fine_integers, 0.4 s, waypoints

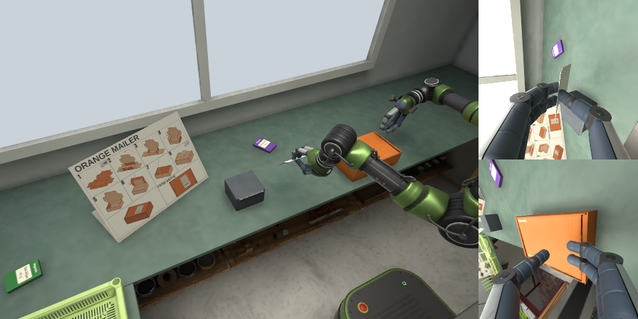R 575 -120 940, 0 59 -81, 1 -81 -59, 26, tips 0 -22 145, 12 21 146, -12 21 146. L 510 383 1008, 83 2 -56, -56 -1 -83, 0, tips 0 6 144, 12 -5 146, -12 -5 146. Base. Camera -58 877 1685, 66 -31 -68, -43 -90 0
57474,-11999,93956,-25102,-123,-58,2606,0,-2226,14534,1151,2119,14619,-1151,2059,14613,51016,38307,100841,-16421,16191,-8536,0,0,581,14382,1151,-487,14633,-1152,-540,14551,0,0,0

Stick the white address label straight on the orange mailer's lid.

57470,-12006,93964,-25093,-121,-59,2676,0,-2255,14535,1151,2156,14629,-1151,2096,14623,53097,21733,102064,-16955,16745,-8039,0,0,-1919,12782,1152,1937,13240,-1152,1483,13426,10,18,0
